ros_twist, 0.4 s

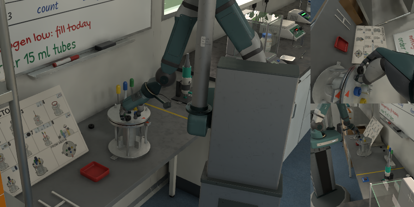R 34 454 195, 36 25 -90, -57 82 0, 19, tips 15 24 124, 15 70 126, 7 44 74. Base. Camera -1278 -6 956, 86 24 -45, 27 -96 2

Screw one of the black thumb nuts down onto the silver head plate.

twist: {linear: {x: 0.026, y: 0.025, z: -0.002}, angular: {x: -0.02, y: 0.00, z: -0.08}}
gripper: {position: 0.018}
thumb: {thumb_x: 0.000, thumb_y: 0.000, thumb_z: 0.000}
index: {index_x: 0.000, index_y: 0.000, index_z: 0.000}
middle: {middle_x: 0.000, middle_y: 0.000, middle_z: 0.000}
cmd_vel: {linear: {x: 0.000, y: 0.000}, angular: {z: 0.000}}
